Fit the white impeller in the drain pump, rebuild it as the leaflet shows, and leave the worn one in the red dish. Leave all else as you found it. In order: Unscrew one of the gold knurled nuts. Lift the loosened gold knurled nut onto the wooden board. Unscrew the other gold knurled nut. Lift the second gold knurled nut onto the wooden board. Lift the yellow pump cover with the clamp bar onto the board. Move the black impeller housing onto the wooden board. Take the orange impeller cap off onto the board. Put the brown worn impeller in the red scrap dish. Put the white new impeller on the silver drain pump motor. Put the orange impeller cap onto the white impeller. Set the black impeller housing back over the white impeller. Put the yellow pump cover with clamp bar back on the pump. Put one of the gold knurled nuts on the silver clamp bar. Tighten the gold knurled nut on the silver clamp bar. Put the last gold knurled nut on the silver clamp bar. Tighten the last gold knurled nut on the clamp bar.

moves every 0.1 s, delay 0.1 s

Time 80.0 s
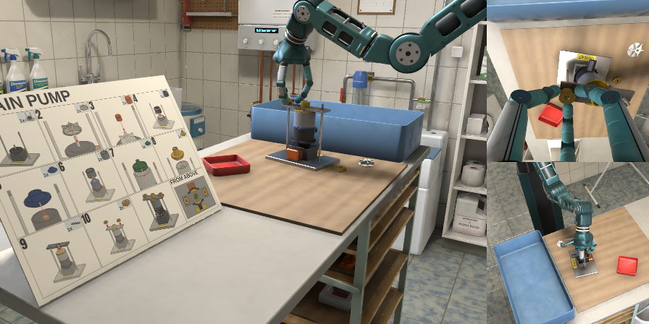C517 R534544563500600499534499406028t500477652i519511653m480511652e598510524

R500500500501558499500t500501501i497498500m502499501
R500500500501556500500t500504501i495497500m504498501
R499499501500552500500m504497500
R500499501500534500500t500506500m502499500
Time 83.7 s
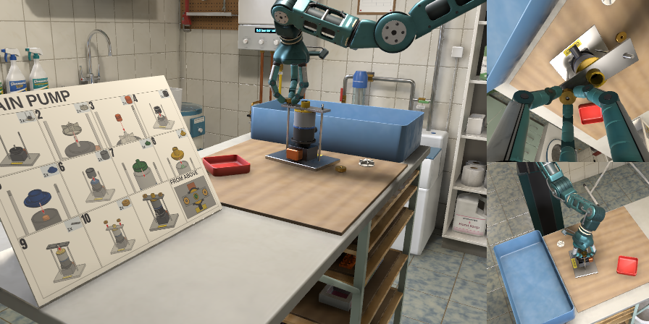C517 R534544563500600500477500403022t500480652i516509653m483510652e590501524

R501499500500442500500
R501499500500443500500
R501499500500448501500t500507497i489494495m511494495
R500499500500466501500t500502499i496498498m504498498
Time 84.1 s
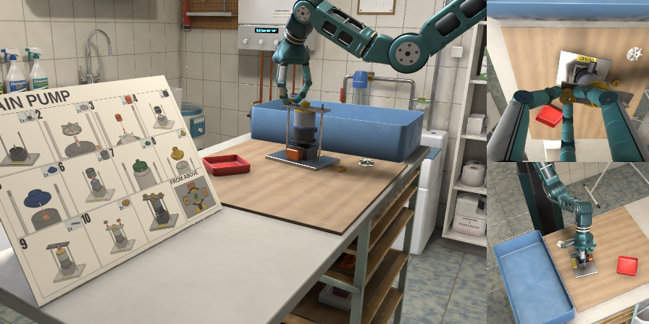C517 R534544563501600500556499417022t500480652i516509652m483510652e599511524

R500499500500488501500t500499500i501500500m499500500
R501499500500515500500t500499500m499501500
R501500500500537500500t500498500i501501500m499501500
R500500499500551500500t500498500i502501500m499501500
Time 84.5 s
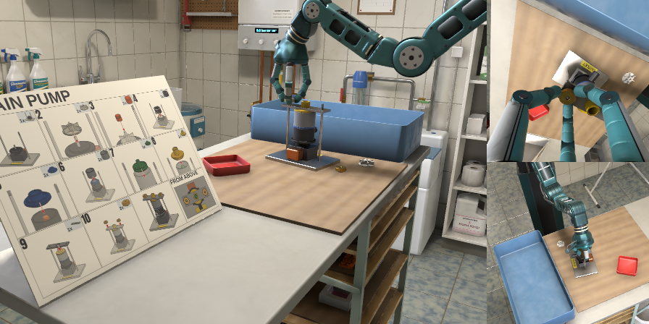C517 R534544563500600500573500431025t500479652i517510653m481511653e601513525

R500500499500557500500t500497500i503502500m498501500
R499500500500559499500
R499500500500559499500t500502501i496498500m503498500
R500500501501556499500t500504501m505497500
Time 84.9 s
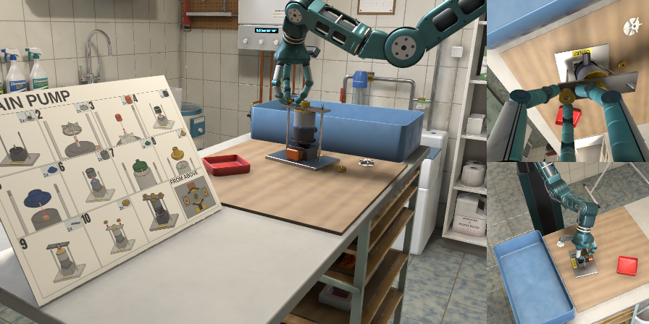C517 R534544563500600499503499400031t500476652i520512653m480512653e594505523

R500499501501551500500t500505500i495497499
R500499500501534500500t500506499i499499499m501499499
R500499501500513500500t500503499i496497498m505497498
R500499500499485500500t500507497i490494495m510494495
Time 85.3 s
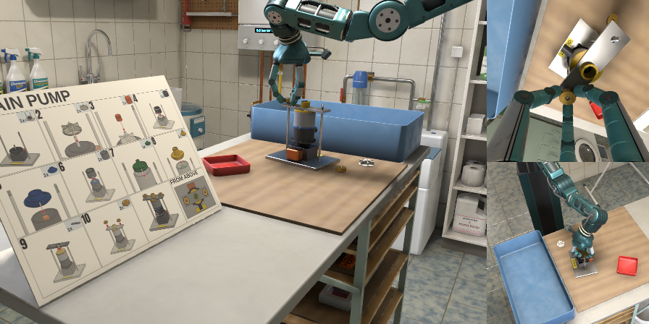C517 R534544563500600501438500421025t500479653i517510653m481511654e585492526

R500499500499462500500t500510495i485491492m515491492
R500500500500448500500t500511495i484491492m516491492
R500499500501444500500
R501499500501442501500
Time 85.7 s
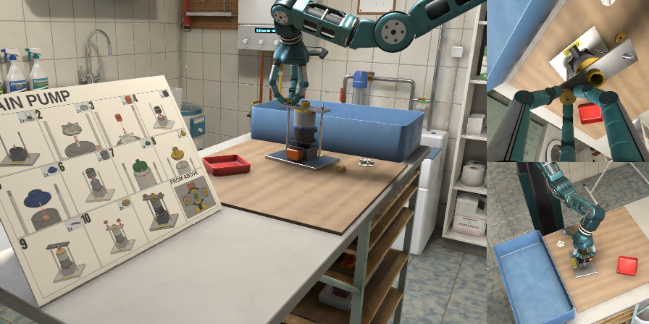C517 R534544563500600499477499403022t500480652i516509653m483510653e590501524

R501499500500442501500
R501499500500443500500
R500499500500448500500t500508496i488493494m511494494
R500499500500466501500t500503499i496498498m504498498
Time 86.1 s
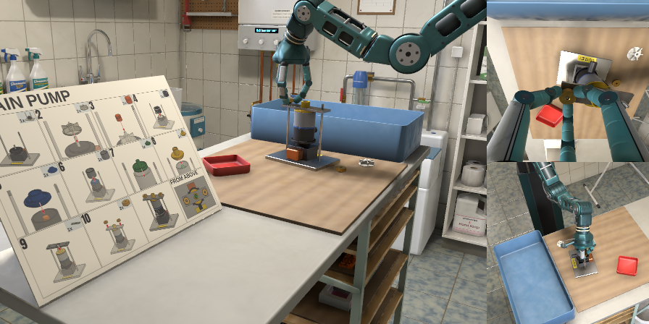C517 R534544563500600500556500417022t500480652i516509653m483510653e600511524

R501499500500488501500t500499500i501500500m499500500
R501499500500515500500t500499500
R500500499500537500500t500498500i501501500m499501500
R500500499500551500500t500498500i502501500m499501500
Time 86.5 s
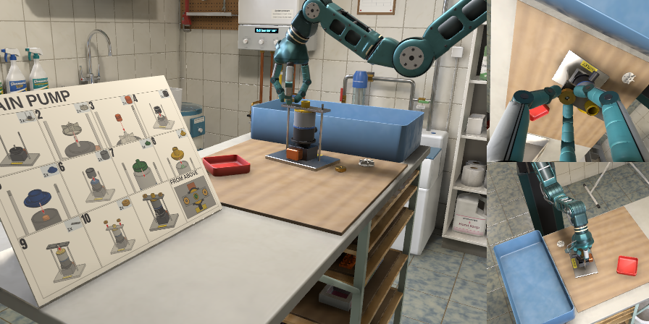C517 R534544563500600500572500431025t500478653i517510653m481511653e601513525

R500500500500557500500t500496499i505503499m496502499
R500500501500559499500t500497500i504502500
R500500500500558499500t500504500i496498500m504498500
R499500500500557499500t500505500i496498500m504498500
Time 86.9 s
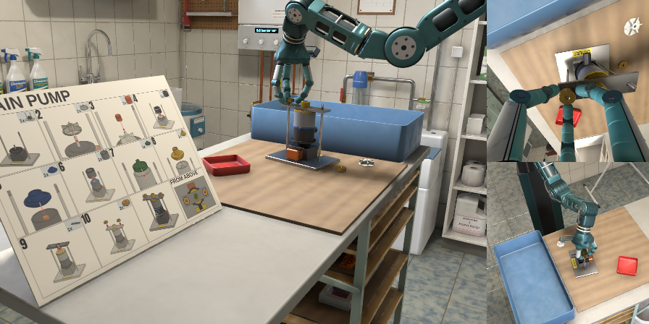C517 R534544563499600499503499400033t500475652i521512652m479512652e594506523

R499500500501552500500t500505500i495497500m504497500
R500499501501534500500t500501500i495497500m501500500
R501499500500512500500t500502499i497498499m503498499
R500499500499485500500t500506497i492496495m508495496
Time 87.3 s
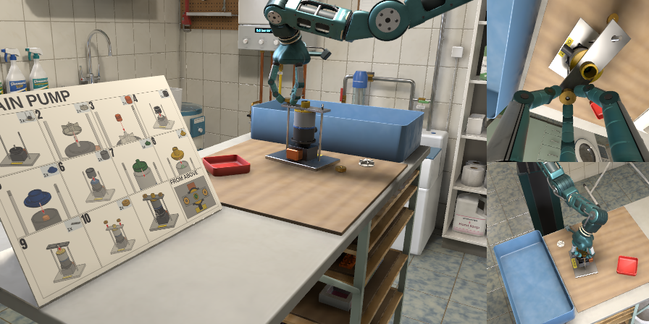C517 R534544563500600500438500421025t500479653i518510653m482511653e585492526

R500500500500463500500t500508497i490494494m511493495
R500500500500448500500
R500499500500443500500t500508497i490494495m510494495
R501499500500442500500t500509496i488493494m511494494
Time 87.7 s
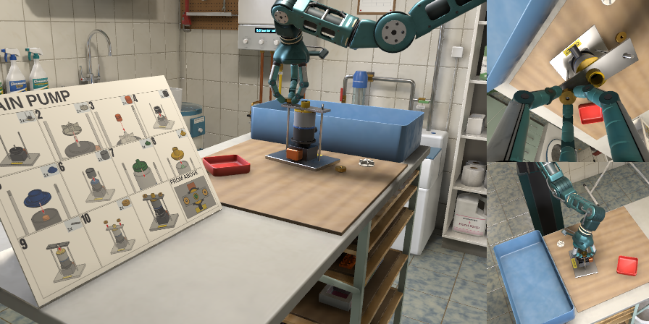C517 R534544563500600499477499403022t500480652i517510652m483510652e590501524

R501500500500442501500t500510495i487493493m513493493
R501500500500443501500i486492492
R501499500501448501500t500507497i490494495m510494495
R501499500501466500500t500502500i497498499m503498499
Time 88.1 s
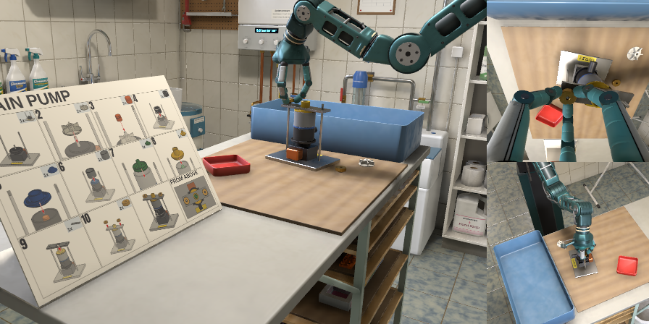C517 R534544563500600499556499417022t500480652i516509652m483510652e600511524

R500499500500485500500t500499500i501500500m499500500
Rt500499500i501501500m499501500
Rt500498500i501501500m499501500
R501500500500500500500t500498500i502501500m498501500
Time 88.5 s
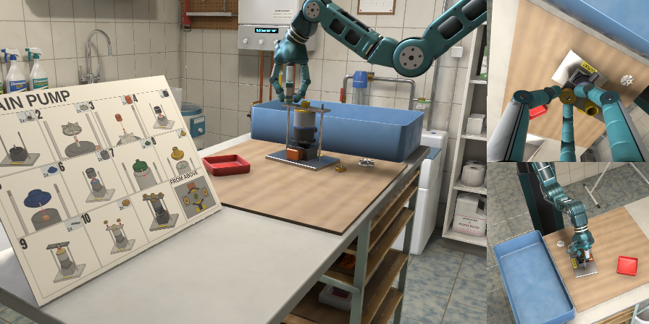C517 R534544563500600500579500439025t500479652i518510653m482511653e602513526

Rt500497500i503502500m497502500
hold
R500500500500503500500
R500500500500520500500t500499500
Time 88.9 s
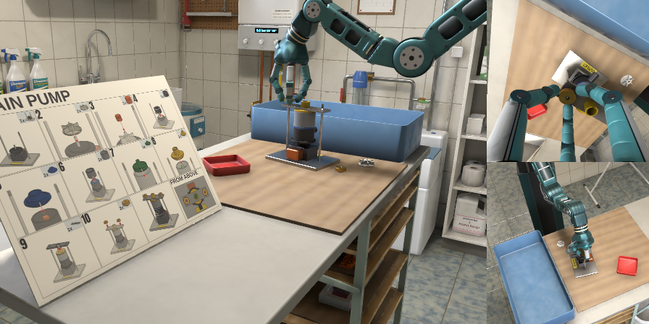C517 R534544563500600500579500439032t500475652i521512653m479512653e602513526

R500500500500538500500
R499500499500551500500
R499500499500556500500
R499500500500558500500
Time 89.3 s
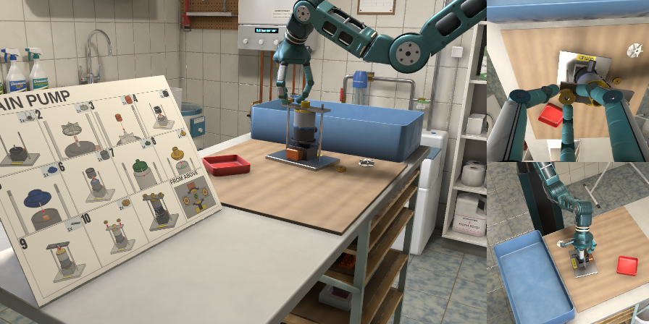C517 R534544563500600499534500406033t500475652i521512653m478512653e598510524

R500500500500558499500t500503500i497498500m503499500
R500499501500557499500t500505500i495497500m504497500
R500499501501552499500t500505500i495497500
R500499501501534500500t500505500i495497500m505497500
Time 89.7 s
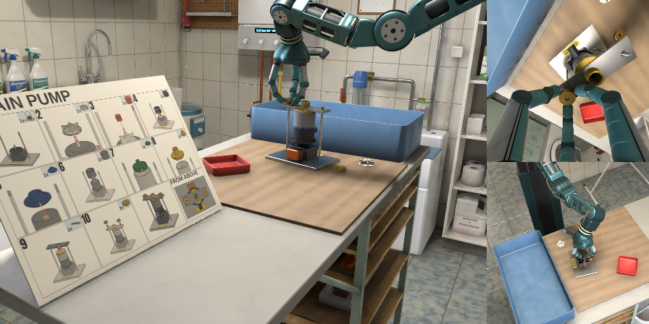C517 R534544563500600499454499411027t500478653i518511653m481511653e588498524

R500499500500512500500t500505500i499499500m500500499
R500500500500485500500t500502499i496498498m503498498
R500500500500462500500t500506497i490494495m508495496
R500500499500448500500t500509495i485491492m514492494
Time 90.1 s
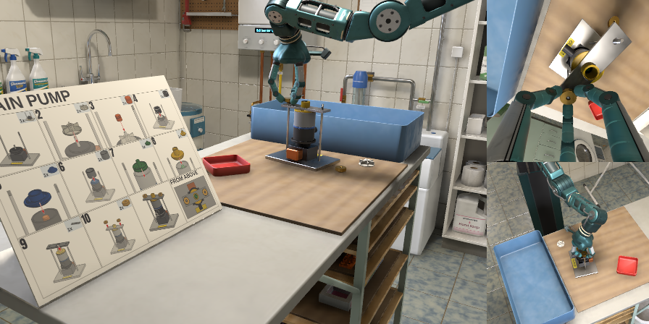C517 R534544563500600500450500413024t500480653i517510653m482511652e586493526

R500500499500444500500t500511495i484491491m515492493
R500500500500442500500
R501500500500442500500
R501500500500443501500i485492492
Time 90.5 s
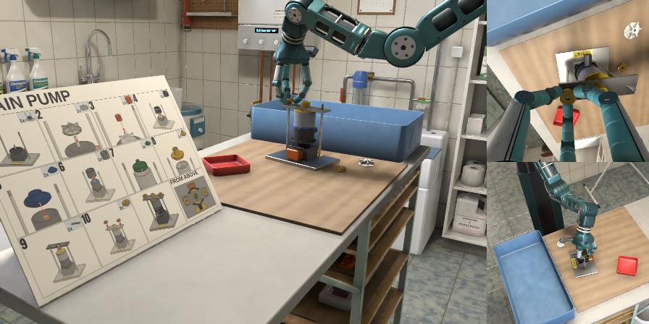C517 R534544563501600499529499404022t500481652i516509653m483510652e595507523

R500500500500448501500t500508496i489494494m510494495
R500499500500466501500t500503499i496498499m503498499
R501499500500488500500t500499500i501500500m499500500
R501500499500515500500t500499500
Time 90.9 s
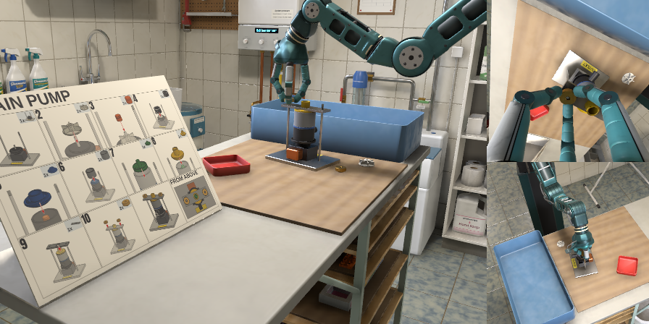C517 R534544563500600500578500438023t500480653i517510653m482510652e602513526

R500500499500537500500t500498500i501501500m499501500
R500500499500551500500t500498500i502501500m498501500
R500500500500557500500t500496500i504502500m496502500
R500500501500559499500t500497499
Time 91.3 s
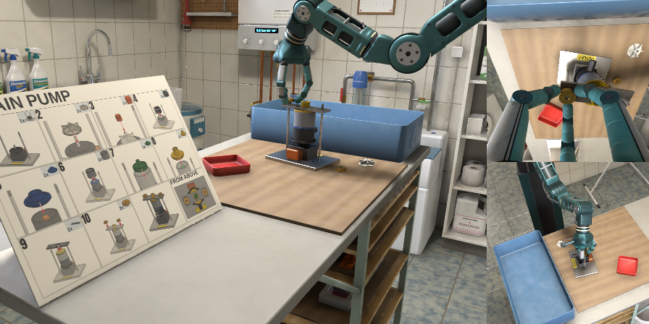C517 R534544563499600499534500406028t500477653i519511653m480511653e598510524

R500500500500558499500t500504500i496498500m503498500
R499499500501557499500i494497499
R499499500501552500500t500505500
R500499501501534500500t500501500
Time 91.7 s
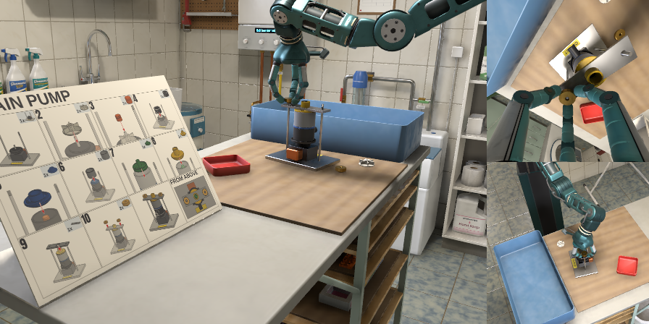C517 R534544563500600500454500411026t500479653i518510653m481511653e588498524

R501499501500512500500t500505497i494496497m505497497
R500500500499485500500t500509496i488493494m511494495
R500500500499463500500t500511495i485491492m515492492
R500499500500448500500t500507498i489494495m510494496
